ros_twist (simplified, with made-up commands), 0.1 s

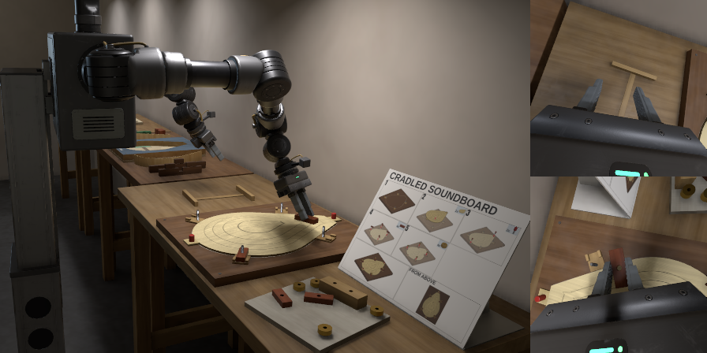R 597 -209 111, 27 -47 -84, -87 -50 0, 23. L 532 402 154, 60 8 -80, 13 -99 0, 56. Base. Camera -91 -1453 593, 39 88 -26, 92 -40 4

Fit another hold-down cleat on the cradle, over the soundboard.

right_twist: {linear: {x: 0.088, y: 0.125, z: -0.038}, angular: {x: -0.02, y: -0.08, z: 0.26}}
right_gripper: {position: 0.000}
left_twist: {linear: {x: 0.000, y: 0.000, z: 0.000}, angular: {x: 0.00, y: 0.00, z: 0.00}}
left_gripper: {position: 0.056}
cmd_vel: {linear: {x: 0.000, y: 0.000}, angular: {z: 0.00}}
